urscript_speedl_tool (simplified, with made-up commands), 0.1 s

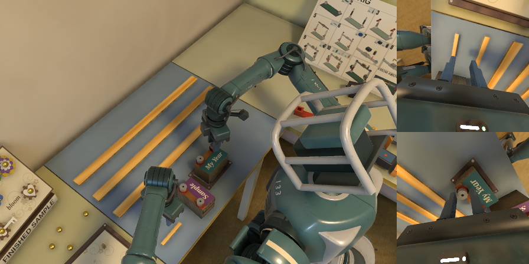R 74 963 702, -1 100 1, 38 1 -92, 29. L -73 970 446, 0 100 0, -80 0 61, 32. Base. Camera 1055, 2 79 61, 100 -3 0

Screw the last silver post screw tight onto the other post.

right: speedl(in_tool([0.000, 0.000, 0.000, 0.00, -0.01, 0.13]), a=5)
right: rq_move(216)
left: speedl(in_tool([0.000, 0.000, 0.000, 0.00, 0.00, 0.00]), a=5)
left: rq_move(181)
set_base([0.000, 0.000, 0.00])
